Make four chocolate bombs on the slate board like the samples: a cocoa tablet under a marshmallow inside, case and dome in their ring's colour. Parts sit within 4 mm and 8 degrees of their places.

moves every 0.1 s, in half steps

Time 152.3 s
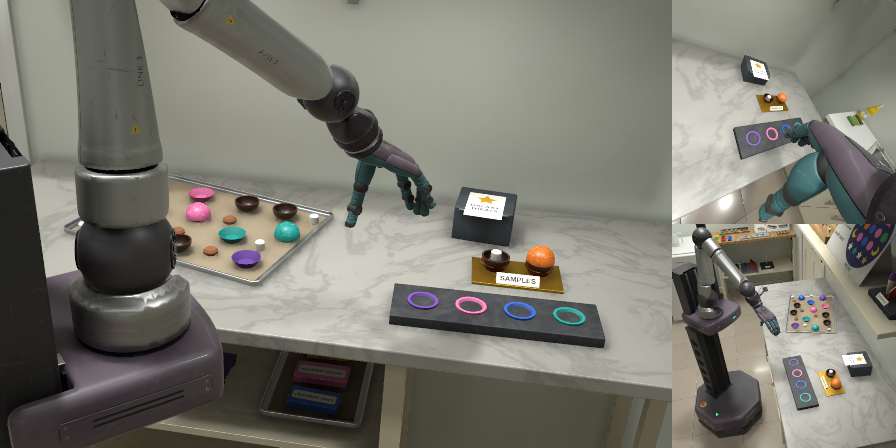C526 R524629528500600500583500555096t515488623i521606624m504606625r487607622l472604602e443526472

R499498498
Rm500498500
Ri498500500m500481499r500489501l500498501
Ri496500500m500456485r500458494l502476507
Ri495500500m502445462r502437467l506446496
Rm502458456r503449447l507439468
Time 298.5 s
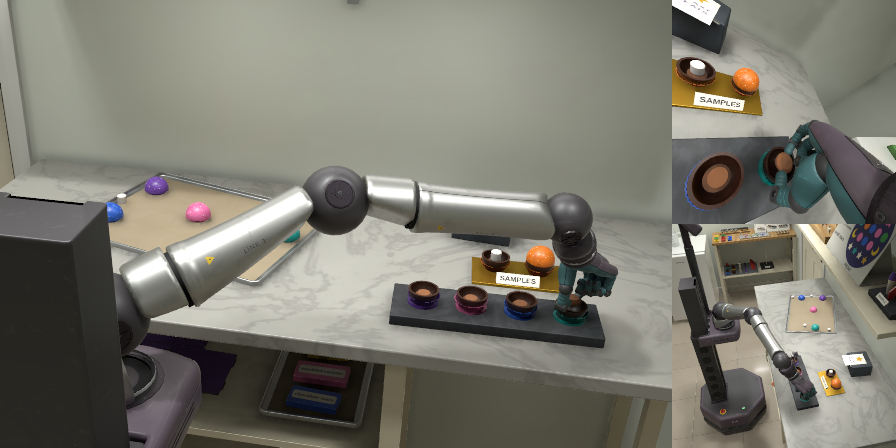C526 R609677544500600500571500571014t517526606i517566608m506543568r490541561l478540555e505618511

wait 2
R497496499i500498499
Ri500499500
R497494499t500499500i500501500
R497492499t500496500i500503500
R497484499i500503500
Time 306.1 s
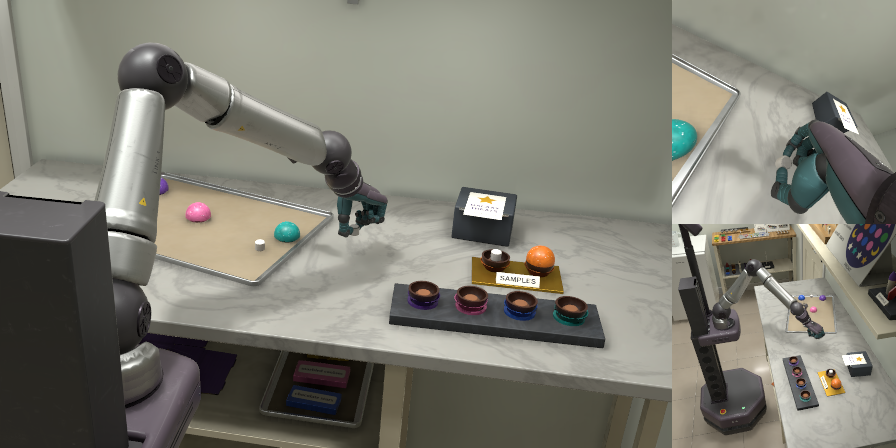C526 R517676601500600500561500580007t517530606i518561608m507543572r490541564l478539558e439581534

R568480384500504500500e540470454
R570482383498506501500
R570484383498506501500
R570488383498506501500
R568490384500506500500
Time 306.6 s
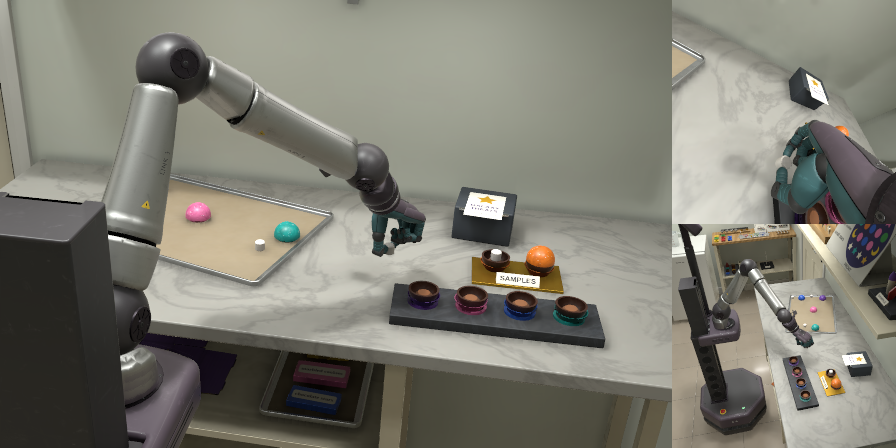C526 R534672573500600500564500577007t517530606i518561608m507543572r490541564l478539558e448576524

R566496389
R559504400500504500500
R545512423
R530518449e528508495
R514516472
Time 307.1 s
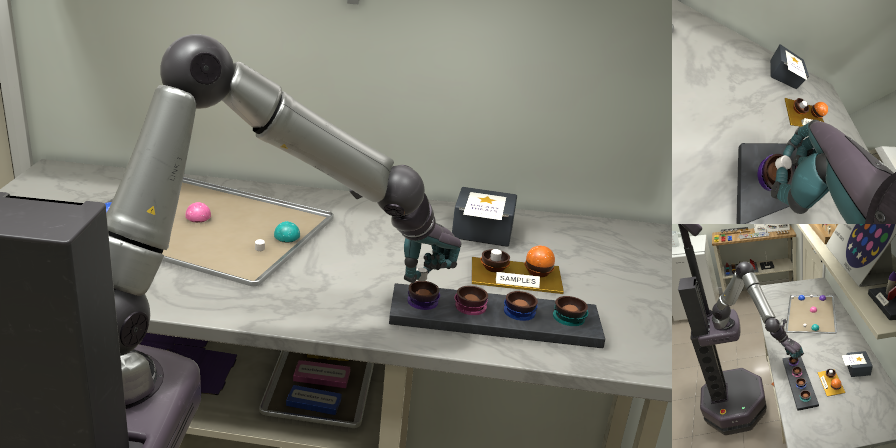C526 R546673554500600500566500575007t517530606i518561608m507543572r490541564l478539558e458575518

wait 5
R497498499
hold
R497498499
hold
hold
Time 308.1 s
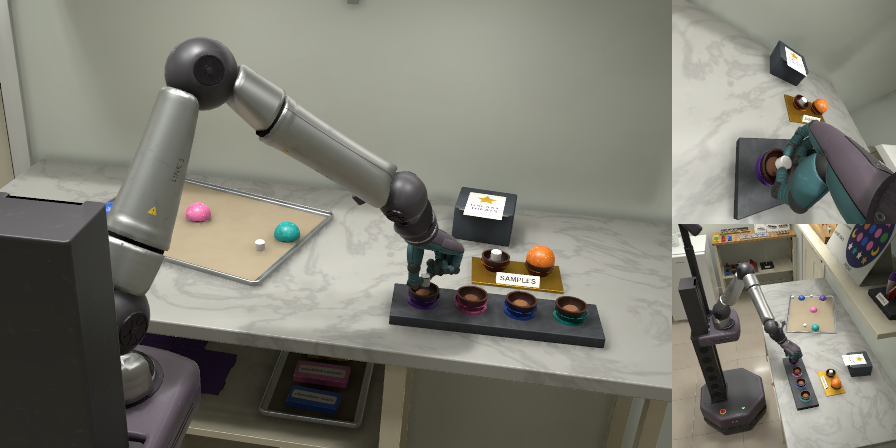C526 R547675553500600500566500575007t517530606i518561608m507543572r490541564l478539558e458575518

R500506500
R500514500
R500518500
R499514498
R499508498
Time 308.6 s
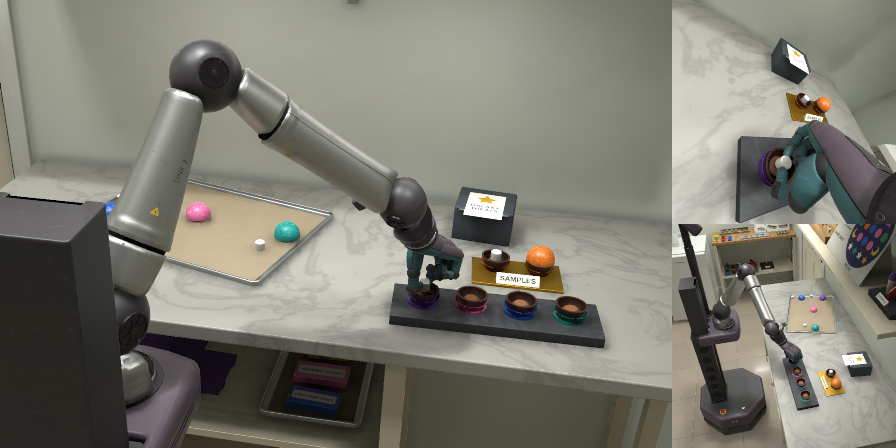C526 R547678553500600500566500575007t517530606i518561608m507543572r490541564l478539558e460576519

hold
hold
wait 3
R499496498i500499500
R499494498t500498500i500502500
R499490498t500495501i500505500
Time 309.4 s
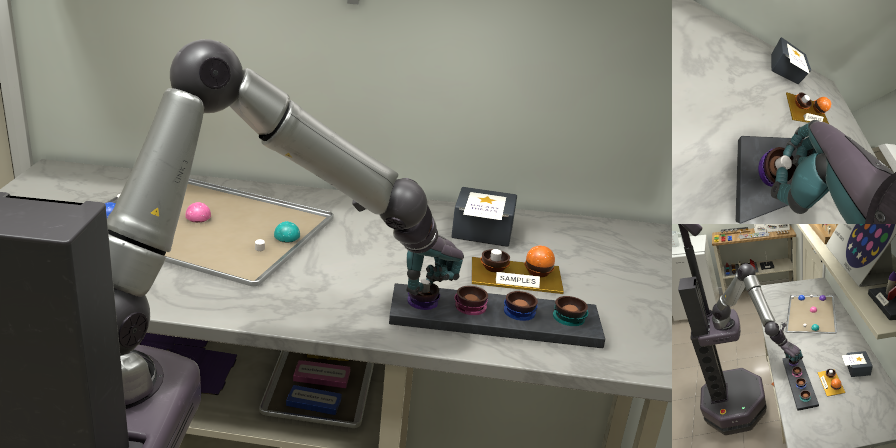C526 R547678553500600500566500575008t517530606i518561608m507543572r490541564l478539558e460576519

R499482498t499493500i499509499m500500501r500500501l500500501
R494472500t500496500i499507500m500500502
R474468512502498499500i499503500r500500502
R449472531502496499500t500501500l501500501
R419482551500492500500m500500501
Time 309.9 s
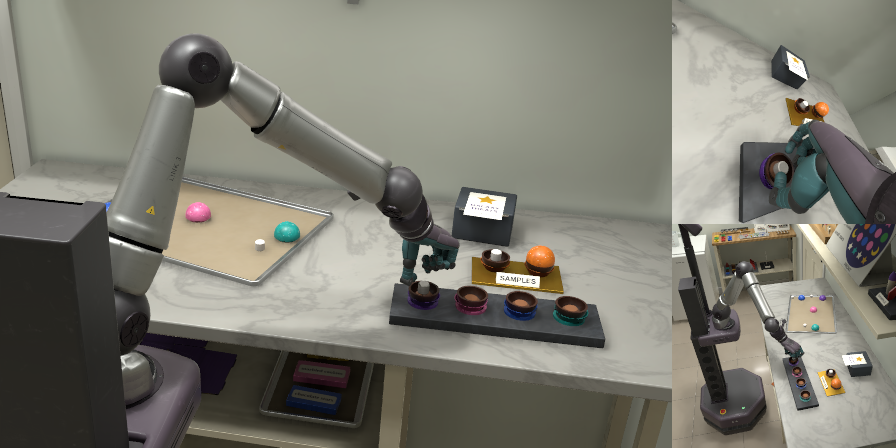C526 R544673555500600501565500576017t517524606i517569608m507543573r490541565l478539559e456574517

R401490565500490500500
R390498570500490500500e434480496
R388504571500490500500
R388508571500488500500
R388510571500488500500
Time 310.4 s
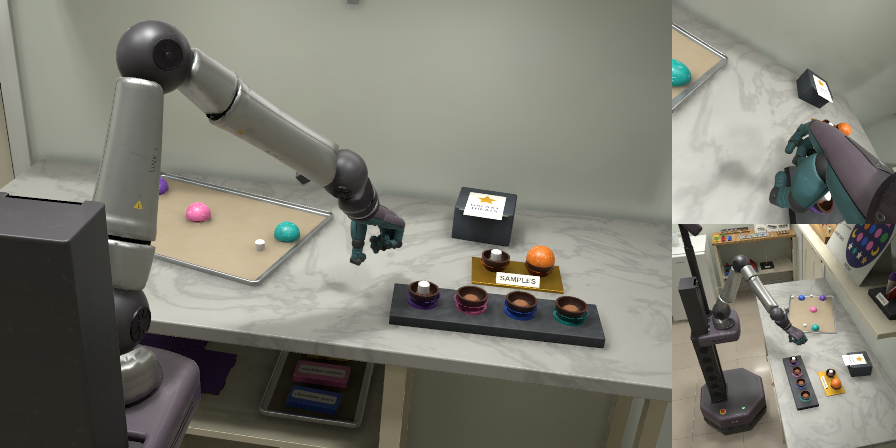C526 R521673570500600500559500581017t517525606i517569608m507543574r491541566l479539559e442570516

R388514571500488500500
R388518571500488500500
R390518570500488500500
R390518570500490500500e448508521
R390518570500490500500e445514524
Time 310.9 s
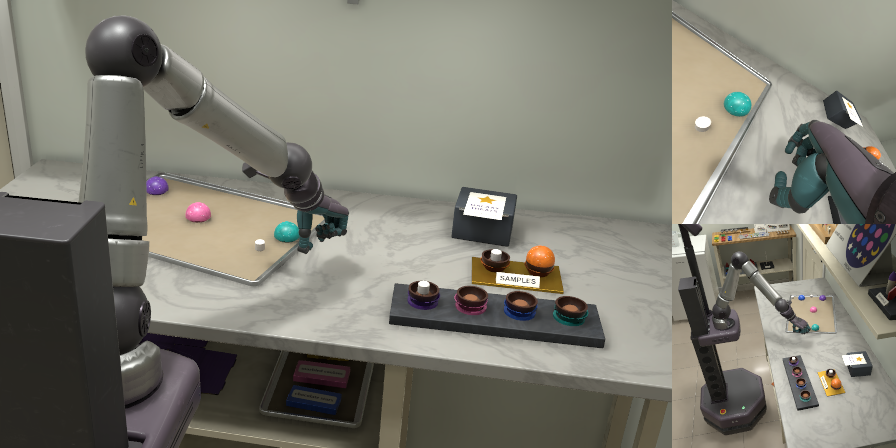C526 R498676585500600500553500585017t517525606i517569608m507543574r491541566l479539559e432569517

R390520570500490500500e444518528
R397520566500490500500e448520527
R406520561500490500500e450520526
R427522548e464518524
R449522533501496502500e479516521
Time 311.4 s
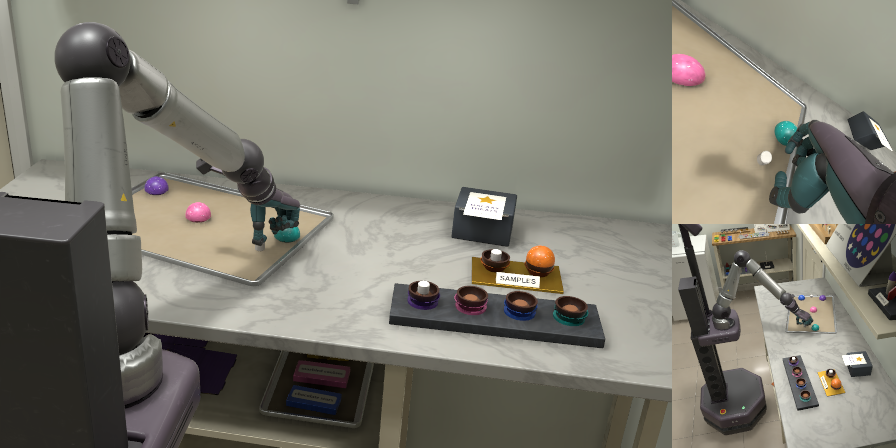C526 R475681600501600500546500589017t517525606i517569608m507543574r491541566l479539559e420573523

R475516514501498502500e493510513
R491508505e500504506
Re501500502
hold
hold
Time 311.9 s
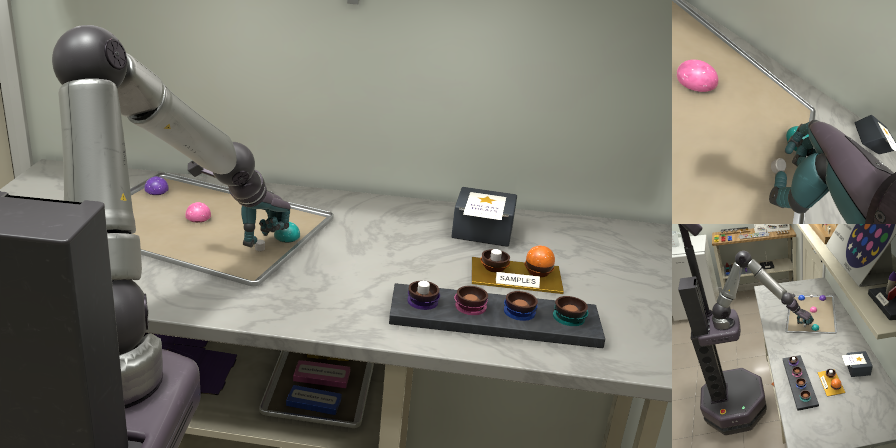C526 R471683603500600500545500589017t517525606i517569608m507543574r491541566l479539559e419575525

R501510497
R501520497
R503522495
R503518497
hold
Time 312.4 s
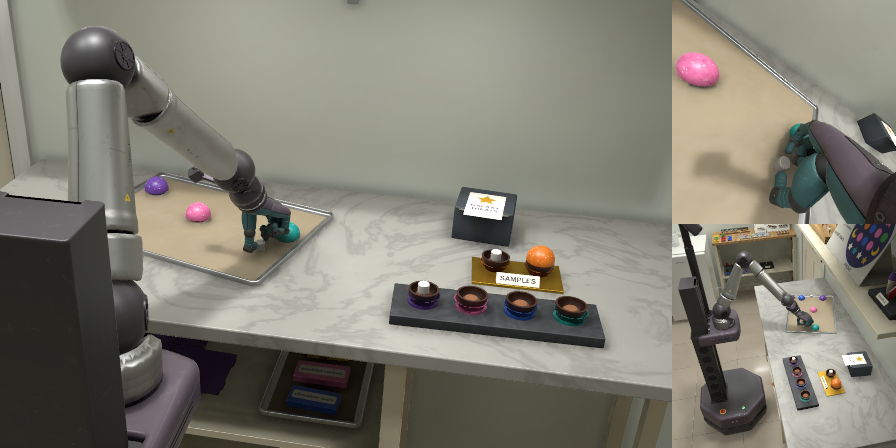C526 R471687603500600500545500589017t517525606i517569608m507543574r491541566l479539559e422575526

R501504497
hold
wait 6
Rt501505500i501495500
hold
Ri501495500
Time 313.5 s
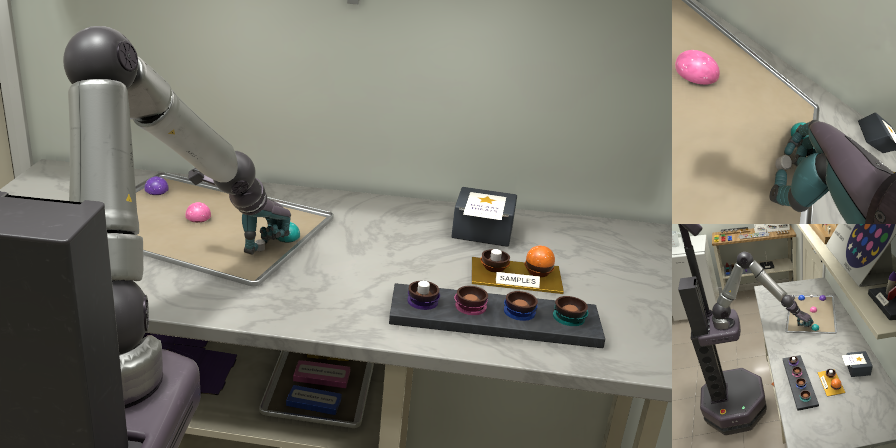C526 R471687603500600500545500589011t517528607i518565608m507543574r491541566l479539559e422575526

Rt500502500i500495500
Ri500495500
Ri500497500
Rt500499499i500500499m500500499r500500499
R501500497t500499499m500500498l500500499
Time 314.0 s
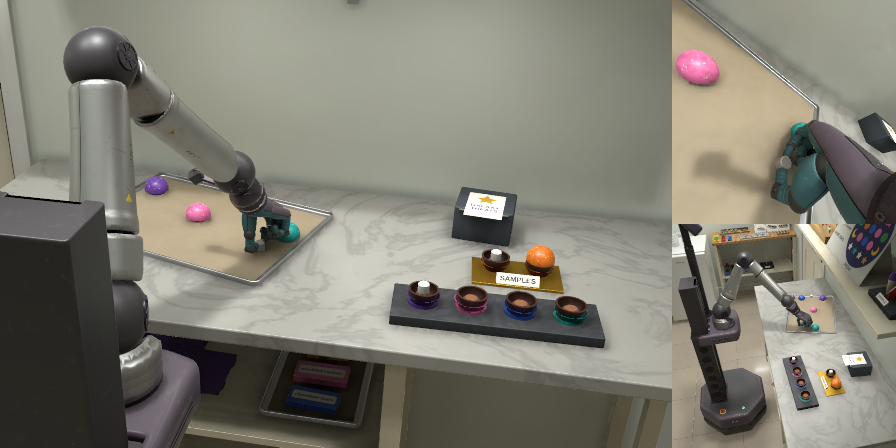C526 R471687603500600500545500589008t517529607i518561608m507543574r491541566l479539559e422575526

R507490496t500502499i500498499r500500498
R516474491t500502500l500501498
R537464478m500500499
R568466462502502499500e528484476
R596474445500504500500e550484478
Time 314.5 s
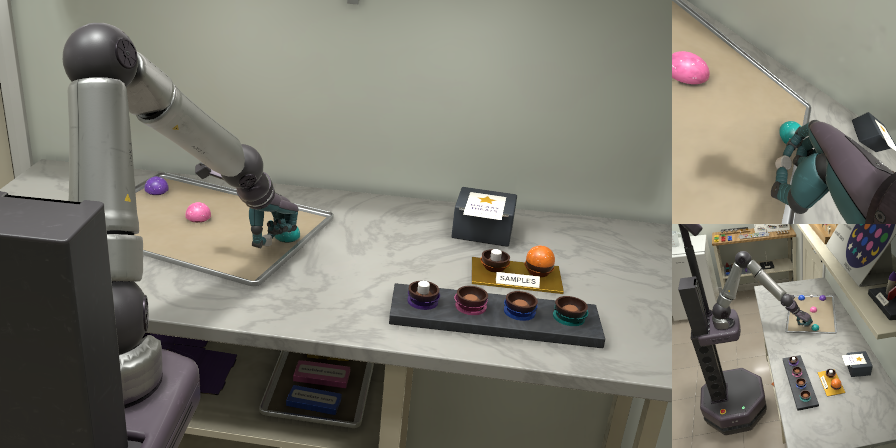C526 R476683600500600500545500589007t518530606i518561608m507543572r491541564l479540557e424573523

R612478437500508500500e559486479
R617480434500508500500e559488481
R617480434500510500500
R619478433500510500500
R619478433500510500500
